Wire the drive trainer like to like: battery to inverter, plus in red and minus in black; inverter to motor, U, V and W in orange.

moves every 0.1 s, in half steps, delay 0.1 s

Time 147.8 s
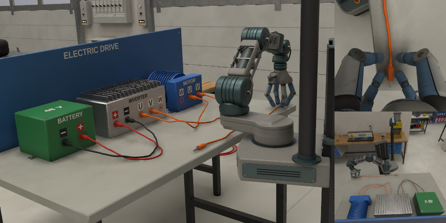C516 R620641758500600499492501600042t500470657i530500658m500530657r469500658e581557700

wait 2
R500500500
hold
Rt500511500i488500500m500488500r512500500
R500502500
Rt500511500i488500500m500488500r512500500
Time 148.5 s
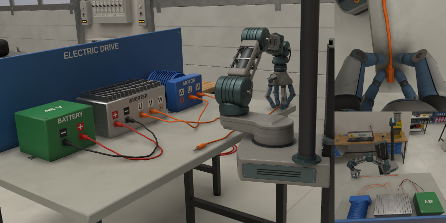C516 R620642758500600500492500600031t500476657i525500658m500525658r475500658e582557700

Rt500506497i488500494m500489494r512500494
Rt500515490i474500482m500472481r529500481
Rt500528481i458500466m500453464r548500463
Rt500529480i459500464m500450459r551500458
Ri460500465
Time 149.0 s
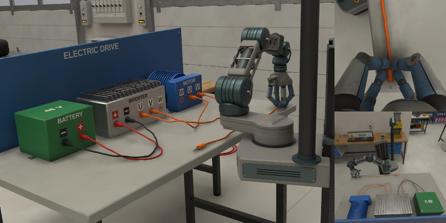C516 R620642758500600500492500600015t500486654i511500653m500519656r479500657e582557700

Rm500452459
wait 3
Rt500496498i496500494
Rt500486498i509500500
Rt500488496
Rt500487500i509500499
Rt500498503i509500499
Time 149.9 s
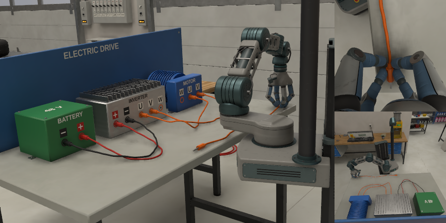C516 R620642758500600500492500600026t500474651i518500653m500519657r480500657e581557700

Rt500502503i509500498
hold
hold
hold
R489486509
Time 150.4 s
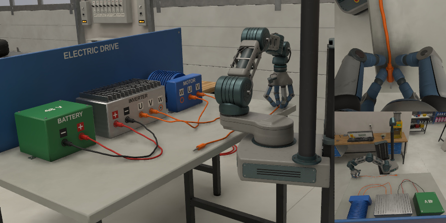C516 R620642758500600500492500600025t500475654i527500650m500519657r480500657e581557700

R475470519
R456448530
R444434536503500499500
R431428536511500499500
R423432529520498498500
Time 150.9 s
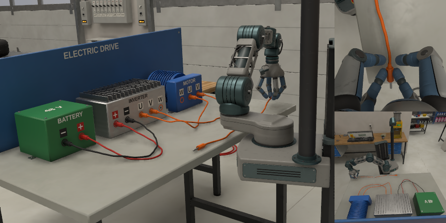C516 R610631764500600501492499600025t500475654i527500650m500519657r480500657e577555701

R420440518528494497500
R424448513533490496500
R428458508530482497500
R431466504527476496500
R430474500518470496500
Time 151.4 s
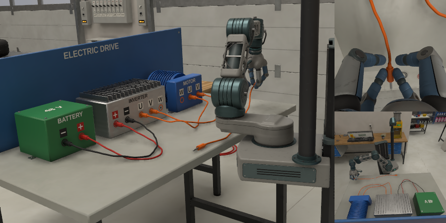C516 R591617769501597526482475595025t500475654i527500650m500519657r480500657e565546687

R432478496511466493500
R438482496504464493500e475496475
R441488495503462492500e477500482
R446492492501462492500e479498487
R448494491501462492500e481496487
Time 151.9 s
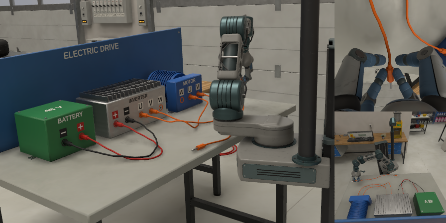C516 R574612768498594533452470582025t500475654i527500650m500519657r480500657e557543678

R451498490501462490500e481496487
R451500490501464490500e480498483
R451502488501464490500e481498487
R451504488501462492500e483498488
R454506487501462490500e483498488
